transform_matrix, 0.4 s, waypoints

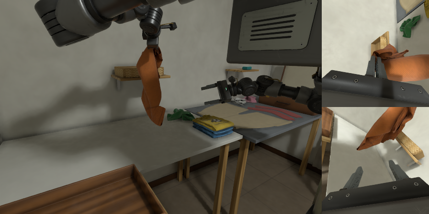R 472 -153 1034, 65 72 -26, 58 -25 78, 76. L 615 71 1288, 77 -54 -35, -27 22 -94, 5. Base. Camera -117 521 1234, 80 -53 -29, -55 -83 0
right matrix: -0.493 0.578 0.650 0.472 0.653 -0.247 0.716 -0.153 0.574 0.778 -0.256 1.034; gripper: 0.076
left matrix: -0.580 -0.266 0.770 0.615 -0.814 0.223 -0.537 0.071 -0.029 -0.938 -0.346 1.288; gripper: 0.005
base: 0.000 0.000 0.000

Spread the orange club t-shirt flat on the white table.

right matrix: -0.410 0.722 0.557 0.482 0.510 -0.325 0.797 -0.154 0.756 0.611 -0.235 1.034
left matrix: -0.750 -0.255 0.610 0.610 -0.662 0.273 -0.698 0.059 0.012 -0.928 -0.374 1.289; gripper: 0.003
base: 0.000 0.000 0.001
